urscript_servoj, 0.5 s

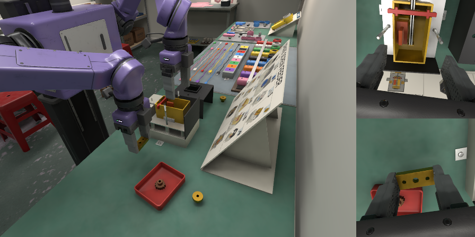R joints 122 52 53 119 -52 -85 84, 438 -199 864, 0 0 -100, 1 100 0, 49. L joints 138 -3 46 84 -8 -78 68, 484 -30 956, 0 0 -100, 11 99 0, 78. Torso joints 661. Base. Camera 729 -513 1244, -37 71 -60, 90 43 -5
servoj([2.1376, 0.8997, 0.9330, 2.0744, -0.9144, -1.4916, 1.4671]) # right
rq_move(122) # right
servoj([2.4132, -0.0518, 0.7984, 1.4640, -0.1320, -1.3565, 1.1805]) # left
rq_move(42) # left
set_torso([0.661])
set_base([0.000, 0.000, 0.0000])

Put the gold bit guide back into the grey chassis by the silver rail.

servoj([2.3450, 0.7190, 1.0625, 2.0596, -0.5557, -1.6379, 1.6336]) # right
rq_move(149) # right
servoj([2.3378, 0.4261, 0.8978, 1.8016, -0.5151, -1.4218, 0.2912]) # left
set_base([0.000, 0.000, 0.0001])
